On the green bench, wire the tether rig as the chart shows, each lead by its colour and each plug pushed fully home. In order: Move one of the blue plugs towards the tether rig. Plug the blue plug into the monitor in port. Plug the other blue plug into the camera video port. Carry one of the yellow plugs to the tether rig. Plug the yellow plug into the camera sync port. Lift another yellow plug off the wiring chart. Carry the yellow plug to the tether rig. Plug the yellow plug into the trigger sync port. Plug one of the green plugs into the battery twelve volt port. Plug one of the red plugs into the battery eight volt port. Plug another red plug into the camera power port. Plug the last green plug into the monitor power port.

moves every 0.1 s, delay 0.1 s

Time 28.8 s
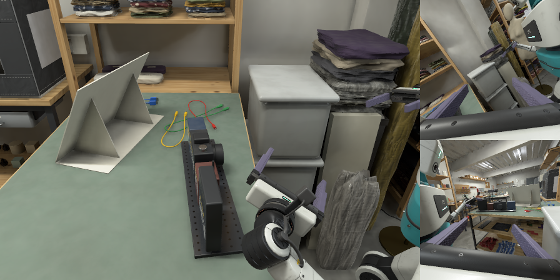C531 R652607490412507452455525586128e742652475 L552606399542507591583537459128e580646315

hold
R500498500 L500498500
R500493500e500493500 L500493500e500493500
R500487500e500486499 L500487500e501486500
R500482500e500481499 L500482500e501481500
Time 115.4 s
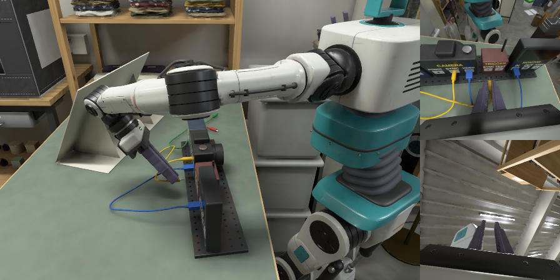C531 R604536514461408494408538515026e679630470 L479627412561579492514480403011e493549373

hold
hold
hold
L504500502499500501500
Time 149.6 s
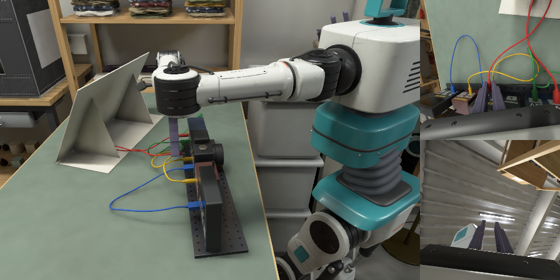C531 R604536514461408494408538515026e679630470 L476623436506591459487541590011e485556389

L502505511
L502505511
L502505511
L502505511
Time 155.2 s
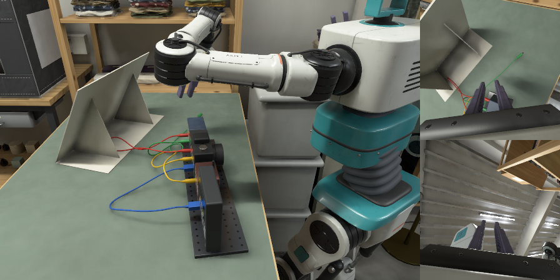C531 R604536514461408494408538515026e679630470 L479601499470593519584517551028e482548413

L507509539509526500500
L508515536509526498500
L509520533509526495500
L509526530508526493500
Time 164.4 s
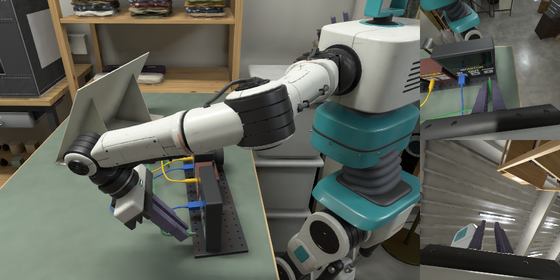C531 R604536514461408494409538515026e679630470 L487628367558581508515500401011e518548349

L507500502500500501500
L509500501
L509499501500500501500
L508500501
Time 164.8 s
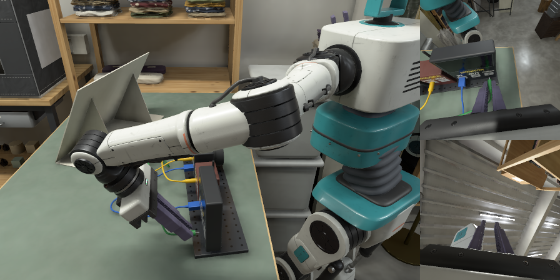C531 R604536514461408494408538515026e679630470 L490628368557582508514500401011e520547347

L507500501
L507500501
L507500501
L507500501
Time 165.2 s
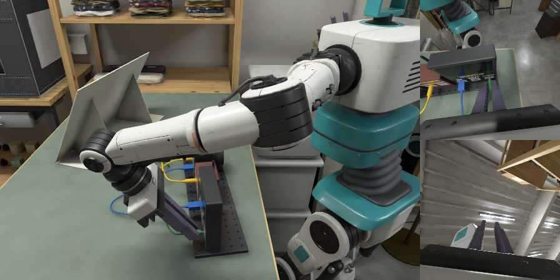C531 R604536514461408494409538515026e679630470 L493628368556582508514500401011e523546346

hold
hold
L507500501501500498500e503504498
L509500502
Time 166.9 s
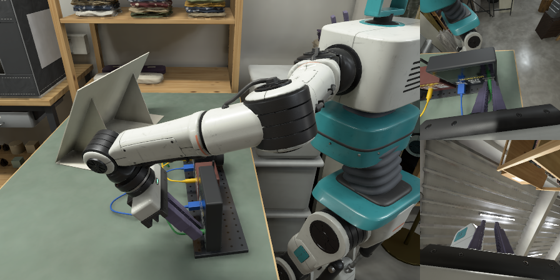C531 R604536514461408494408538515026e679630470 L494628368557582508514500401011e524547345

hold
hold
hold
hold
L491489500
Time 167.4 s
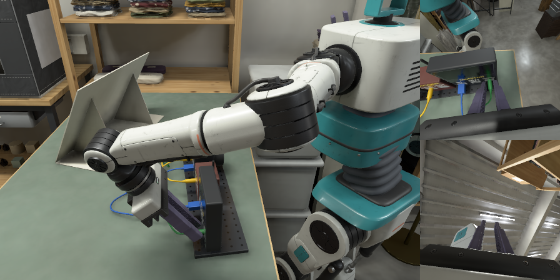C531 R604536514461408494409538515026e679630470 L494628368556582508514500401021e525547345

L482477502500499500540
L479469513499495503540e492488506
L479466524498491505540e495478507
L480464531498489507537e497479506
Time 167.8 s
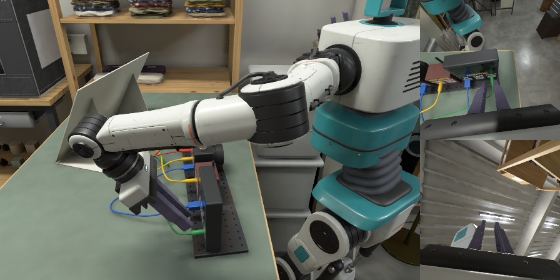C531 R604536514461408494409538515026e679630470 L488619371554583510517500402027e522544347

L481464535498488507500e498481506
L481465535498488507500e497481507
L482468533499489507500e496487506
L489480520500493504500
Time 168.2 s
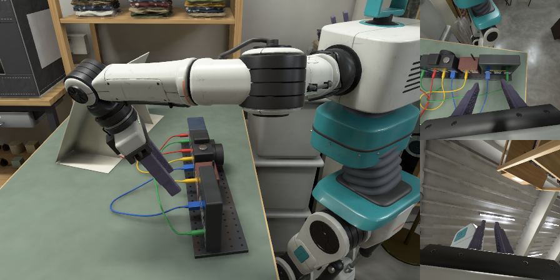C531 R604536514461408494408537515026e679630470 L479603385543589515534499406064e521535350

L497493506
hold
hold
hold
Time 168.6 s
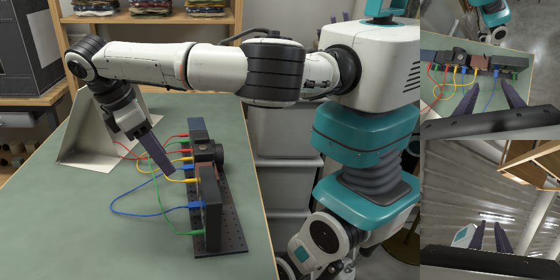C531 R604536514461408494408538515026e679630470 L477598390539591517540500408064e520534350

hold
hold
hold
hold
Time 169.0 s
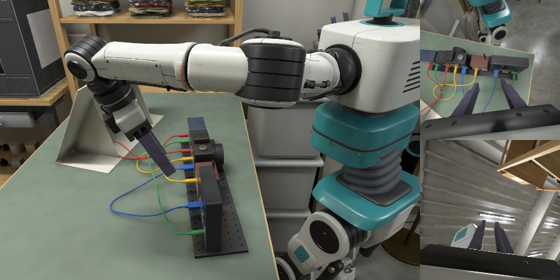C531 R604536514461408494409538515026e679630470 L477598390539591517540500408064e520534350

hold
hold
hold
hold
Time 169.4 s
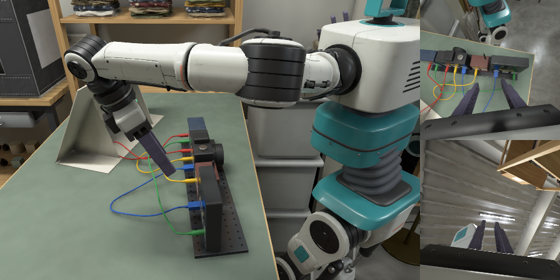C531 R604536514461408494409538515026e679630470 L477598390539591517540500408064e520534350

done
